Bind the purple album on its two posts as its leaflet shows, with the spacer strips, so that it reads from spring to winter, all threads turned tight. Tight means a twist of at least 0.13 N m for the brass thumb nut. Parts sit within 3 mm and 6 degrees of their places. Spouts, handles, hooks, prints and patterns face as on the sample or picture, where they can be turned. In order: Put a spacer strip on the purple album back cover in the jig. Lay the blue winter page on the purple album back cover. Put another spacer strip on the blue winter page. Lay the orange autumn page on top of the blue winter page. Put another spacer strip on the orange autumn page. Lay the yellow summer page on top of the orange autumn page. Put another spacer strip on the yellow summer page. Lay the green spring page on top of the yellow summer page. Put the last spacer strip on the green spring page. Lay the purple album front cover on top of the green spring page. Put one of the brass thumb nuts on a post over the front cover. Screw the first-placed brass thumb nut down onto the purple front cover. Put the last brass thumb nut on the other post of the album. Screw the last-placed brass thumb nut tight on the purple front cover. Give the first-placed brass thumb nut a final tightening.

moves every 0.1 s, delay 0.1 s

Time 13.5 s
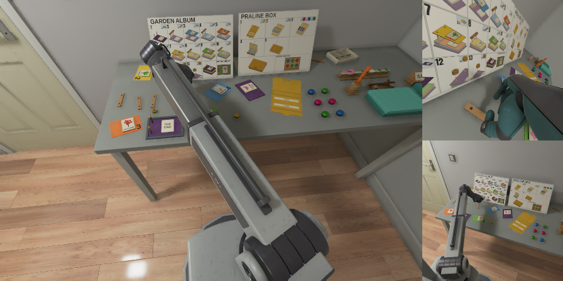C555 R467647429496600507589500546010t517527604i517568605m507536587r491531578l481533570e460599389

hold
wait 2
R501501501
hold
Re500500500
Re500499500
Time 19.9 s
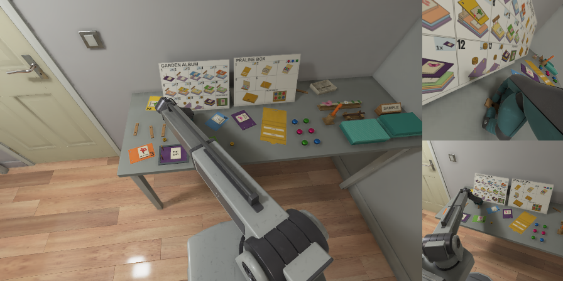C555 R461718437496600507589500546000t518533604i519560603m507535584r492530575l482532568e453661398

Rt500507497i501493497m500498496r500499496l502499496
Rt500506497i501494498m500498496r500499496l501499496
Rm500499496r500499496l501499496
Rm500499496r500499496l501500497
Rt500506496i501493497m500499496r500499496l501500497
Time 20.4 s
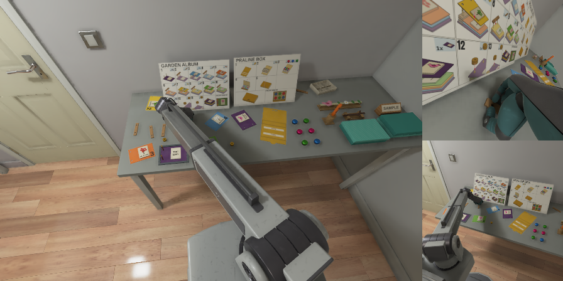C555 R461718437496600507589500546000t518534605i519560604m507532578r492529570l483530561e453661398

R501500501m500499496r500499496
Rm500499496r500499496l500500498
hold
R501499500t500506495m500500497r500500497l500501499
R501498500
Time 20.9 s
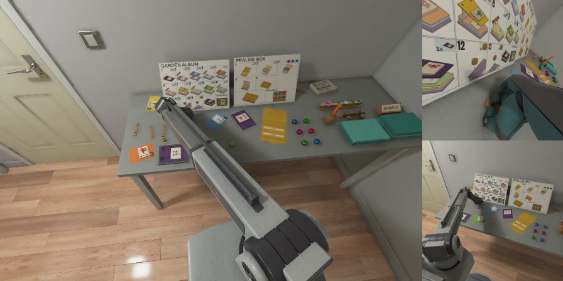C555 R461717437496600507589500546000t518534604i519560604m507531572r492528566l483530558e453661398

R501496500
R501493501m500501498r500501498
R501490501
R500489500
R500487500
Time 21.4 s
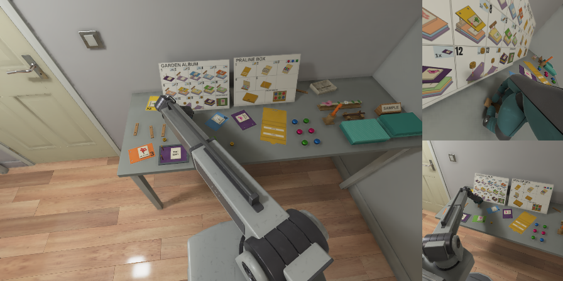C555 R461714437496600507589500546000t518535604i518560605m507532570r492529565l483531557e454657398

R501489500
R501494501
hold
hold
R501500500
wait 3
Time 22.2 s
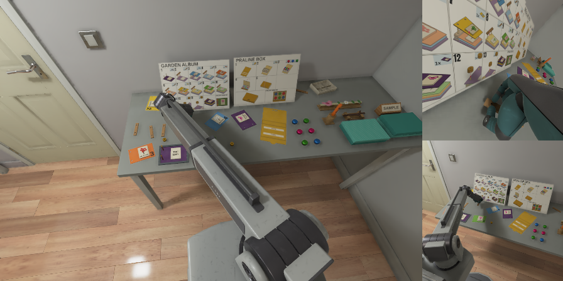C555 R461711437496600507589500546000t518535604i518561605m507532570r492529565l483531557e454655398

R502499501
hold
R501500500
Rt499504497i502491495r500500498l501500500
R500499499499499500500
R498497494499491499500
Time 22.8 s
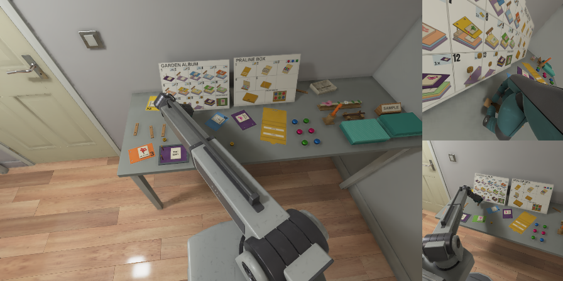C555 R461711437496600507589500546000t518535604i519560605m507532570r492529564l483531557e454655398

R495495486498482498500
R492492479498473498500
R490490475497468499500
R489490473497466499500
R489490473497465499500
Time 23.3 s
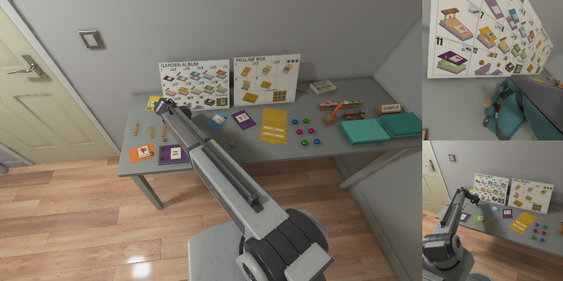C555 R457707426498600501558501581000t518535604i519560605m507532570r492529564l483531556e459650381

R489490473497465500500
R489490473496465500500
R489491473496465501500
R490491474496465501500
R490492474496465502500
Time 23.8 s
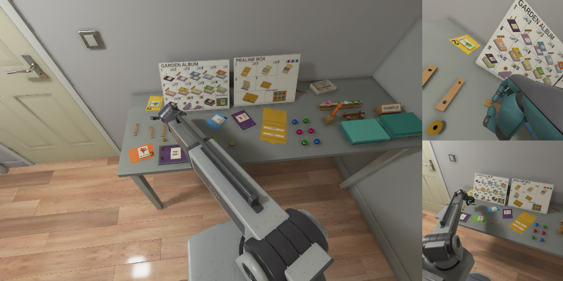C555 R450702410500600493492507599000t518535604i519560605m507532570r492529564l483531556e469644367

R490493474495465503500
R489494474495465504500
R489495474495465504500
R489497474495465504500
R489498474495465505500
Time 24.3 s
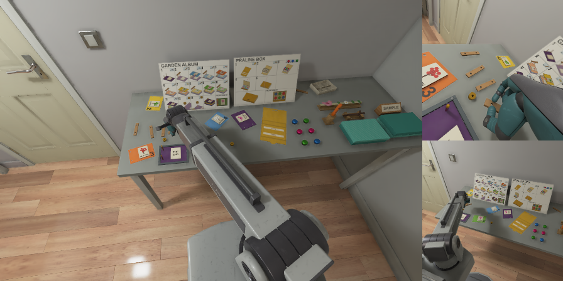C555 R445699397502599487440511579000t518535604i519560605m507532570r492529564l483531556e477641364

R489499474494465505500
R489499474494465506500
R489499474493465506500
R489499473493465507500
R489499474493467507500
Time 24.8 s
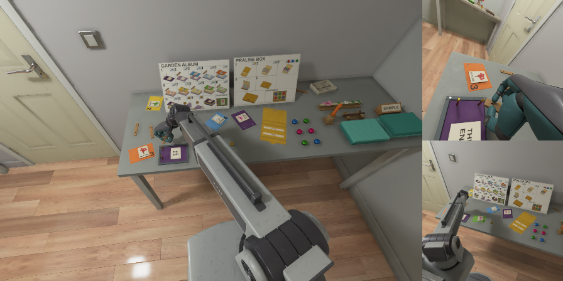C555 R439699382503598480404509528000t518535604i519560605m507532570r492529564l483531556e478642368

R490499476494469507500
R492499481495474506500
R495499487496481504500
R497500493497490502500
R499500498498496501500
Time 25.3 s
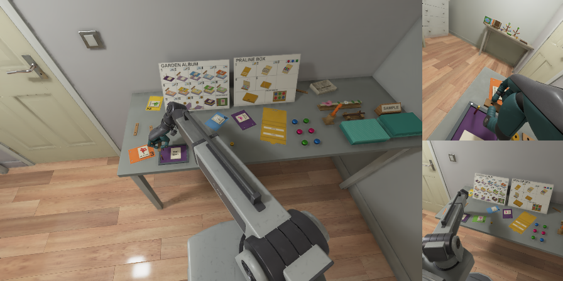C555 R435698373504597475401501489000t518535604i519560605m507532570r492529564l483531556e474645373

hold
hold
hold
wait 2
R502503497499501501500
R504506493499502503500
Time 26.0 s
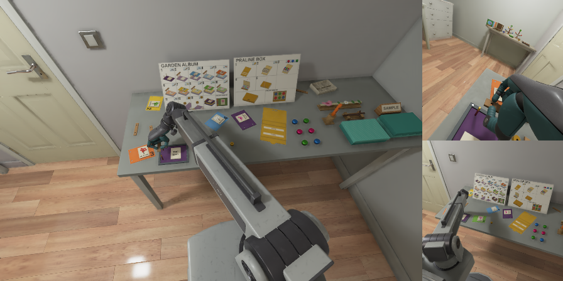C555 R435699372503596473401499489000t518535604i519560605m507532570r492529564l483531556e474645373

R505508491499503503500
R505508491499503503500
R503508494500502502500t499504498i501491494
R502507496500501502500
hold
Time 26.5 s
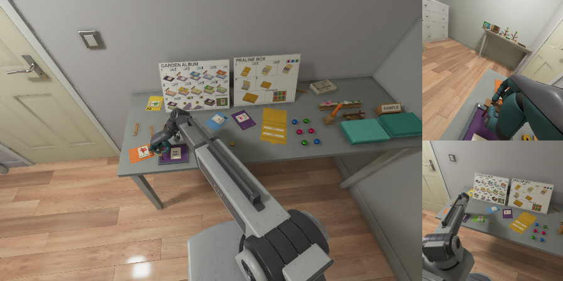C555 R437703369498596473400495492000t517534605i519560604m507532570r492529564l483531556e478650368

R502502500
R501500501
hold
hold
hold
R501501501498498500500
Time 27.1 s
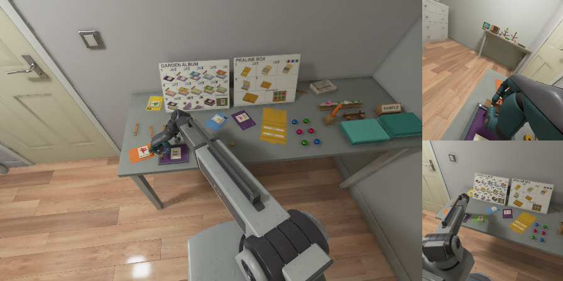C555 R437703368497596473400495492000t517534605i519560604m507532570r492529564l483531556e478650368

R500502501497496500500
R500503501497496500500
R500503501t500506496
R501504501
R501504501
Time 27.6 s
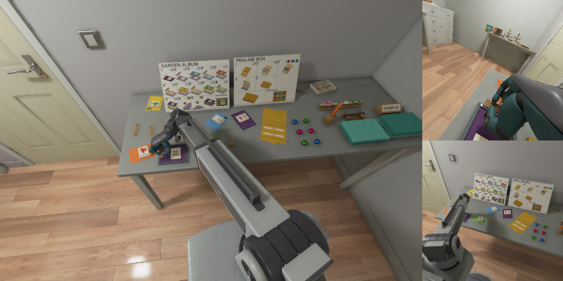C555 R437705368499595469401495488000t517534605i519560604m507532570r492529564l483531556e477652371

hold
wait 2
R501501500
R501502500
R501502501t500506495i501493496
hold
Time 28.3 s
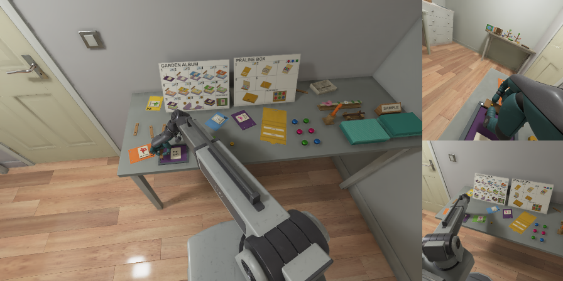C555 R437706368499595469401495488000t517534605i519560604m507532570r492529564l483531556e477654371

R500501501
hold
R500501500
R500501500
R501502499
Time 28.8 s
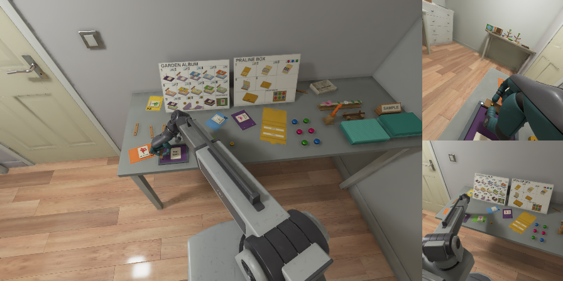C555 R436706368499595470401495488000t517534604i519560604m507532570r492529564l483531556e477654371

R502502500
hold
R502500502
R501501502
R500502502
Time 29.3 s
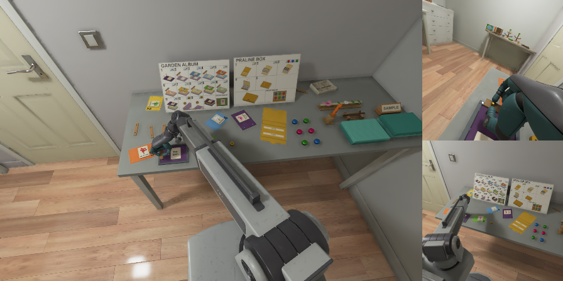C555 R437707368499595470401495488000t517534604i519560604m507532570r492529564l483531556e477654371

R499506501
R500510500
R501512500
R501512500
R501514501
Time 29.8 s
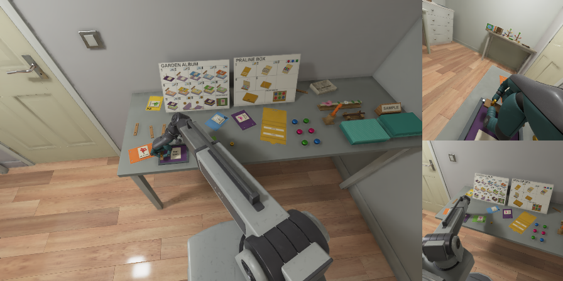C555 R436711368499595470401495488000t518534604i519560604m507532570r493529564l484531556e476658371

R501517501
R502515501
hold
hold
hold
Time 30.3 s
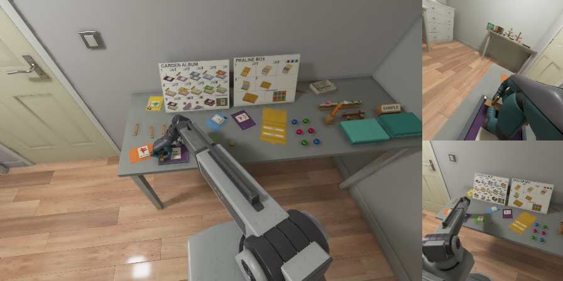C555 R436714369498596471401495487000t518534604i519560602m507532570r493529564l485532555e476660371

R501505501494501499500
R501503502491501498500
R501502502490500498500
R501502502491500499500
R501505502
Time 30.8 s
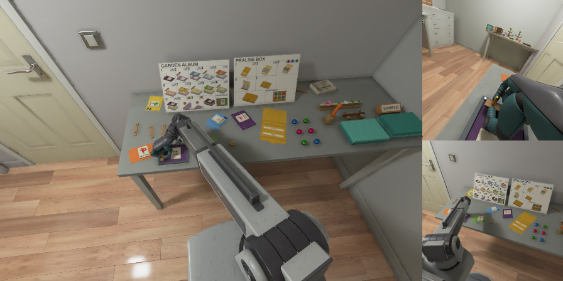C555 R436713368500593463401495487000t517534605i519560603m507532570r493529565l486532555e475661375

R501507502
R501507502t502506496
hold
R501507502497501499500
hold
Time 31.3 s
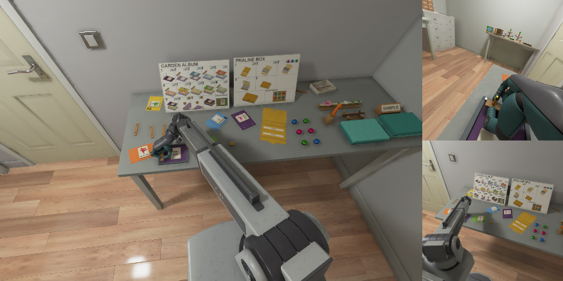C555 R436714368500592461401495488000t518534604i519560602m507532570r493528565l486532555e475662376

hold
R501503502t501504497i501494498l499500502
R501500502t500502499i500498499r500500499l499500501
R501500502t500499500i500501500r500500499l499500500
Rr500500499l499500500
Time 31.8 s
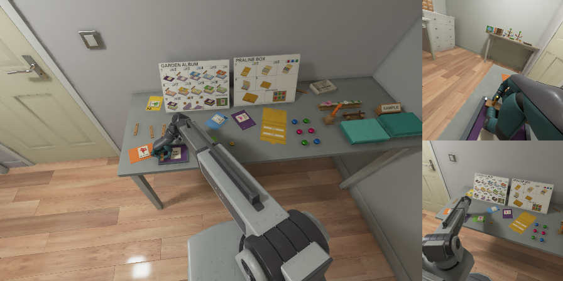C555 R436713368501592460401495488000t517534605i519560602m507532570r493528565l487533554e475661375

Rt500498500r500500499
R501500503i499502501r499500500l499499501
R501494503t500496500i499504501r499500500
R501487503t500498500i499503501r500500499
R502478502t500496500i499505501m500500502r500500501l499499502
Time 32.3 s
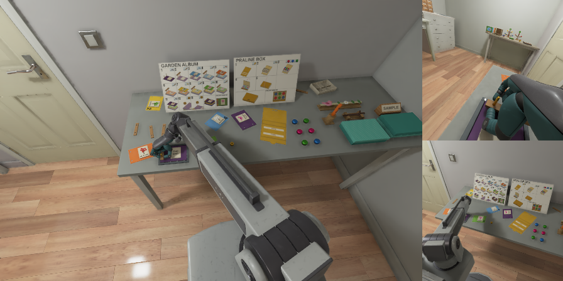C555 R437711368501591459401496488003t517530605i518563603m507532570r492528565l487532554e475659376

R501471501t500494500i499507501m500501508r500501506l499499505
R501470500t500491502i499510501m500501506l498499508
R501475500t499491502i499511501m499502511l498499509
R501485500t499492502i499509502m499503509r499501503l497501509
Ri499506501m500503508r499501503l498500505
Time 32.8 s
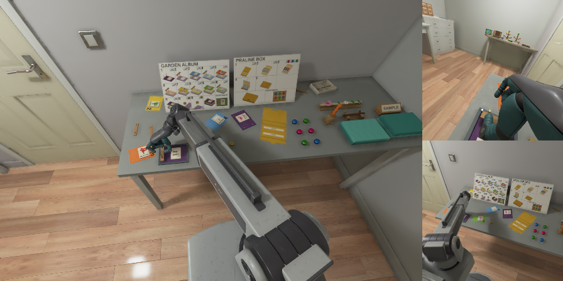C555 R437698368501591459401496489024t517518607i517578606m506535583r492530574l483531565e476649375

R500499501t499498500m500502505r499501503
Rr500501503l500500502
Rr500501503l500501502
Rl500501502
Rl500501504 B502498500
B509490500
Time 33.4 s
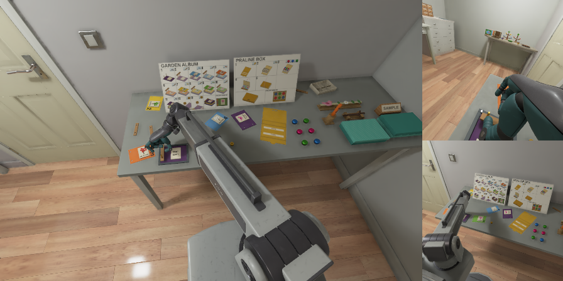C555 R437698368501591459401496488026t516517607i516580606m506536587r491531578l482532568e476649376

B519480500
B529470500
B536462500
B541457500
B544455500
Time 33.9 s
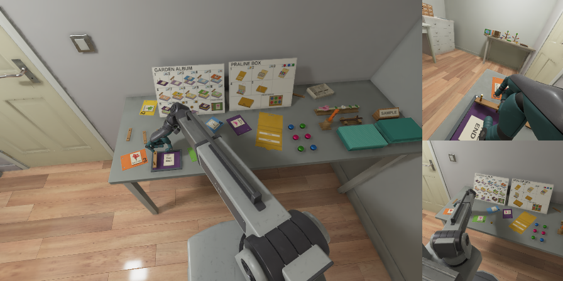C554 R445697376500591459401495489026t516517607i516580606m506536587r491532579l482532570e486648385

B543455501
B540458501
B534464500
B527472500
B517482500
